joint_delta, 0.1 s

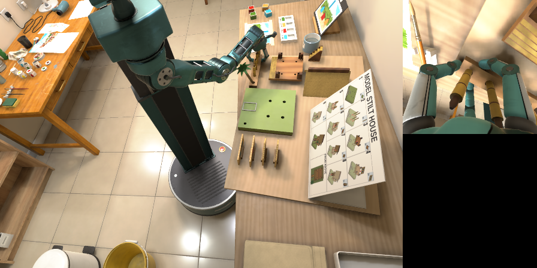R joints -109 44 54 25 -58 145, -169 562 28, -8 8 -99, 74 -66 -12, 40, tips 0 -27 152, 25 14 151, -25 14 151. Torso joints 634. Base. Camera 715 -33 975, -55 8 -83, 45 87 -20

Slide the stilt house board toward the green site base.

R510465573503454502485t500527487i470482482m531482481 B500500500
